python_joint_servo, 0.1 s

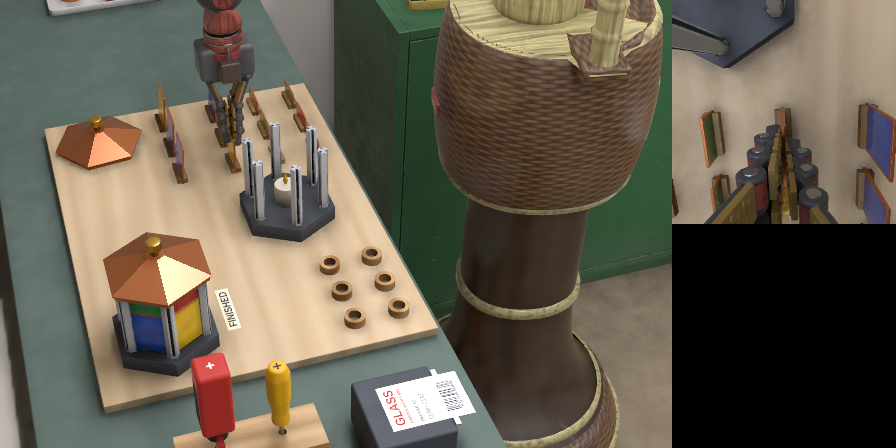R joints -9 25 37 89 0 29 -92, 577 84 991, 0 0 -100, 98 19 0, 2. Torso joints 414. Base. Camera 564 1667 2111, -8 -76 -65, -99 11 0
arm.servo_j([-0.152, 0.438, 0.652, 1.550, -0.007, 0.499, -1.609])
arm.gripper.move(0.002)
torso.move(0.414)
base.move(0.000, 0.000, 0.000)

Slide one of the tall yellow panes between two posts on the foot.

arm.servo_j([-0.152, 0.418, 0.646, 1.561, -0.007, 0.513, -1.609])
arm.gripper.move(0.000)
